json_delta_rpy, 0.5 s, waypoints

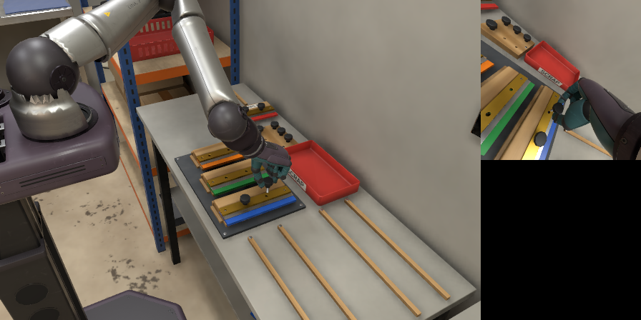R 467 -118 933, 0 0 -100, 100 0 0, 11, tips 15 28 124, 15 64 125, 6 45 63, -10 43 56, -22 41 51. Base. Camera 76 -731 1552, 36 71 -61, 89 -46 0

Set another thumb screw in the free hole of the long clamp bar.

{"arm": {"position": {"x": -2.0, "y": 0.1, "z": -9.3}, "rotation": {"roll": 0.2, "pitch": -0.4, "yaw": 0.0}, "grip": 0.00, "thumb": {"thumb_x": 1.0, "thumb_y": 12.5, "thumb_z": -3.2}, "index": {"index_x": 2.1, "index_y": -11.4, "index_z": -2.7}, "middle": {"middle_x": -0.1, "middle_y": -0.7, "middle_z": 0.7}, "ring": {"ring_x": -0.1, "ring_y": 0.2, "ring_z": -0.2}, "little": {"little_x": 0.4, "little_y": -0.1, "little_z": 0.5}}}
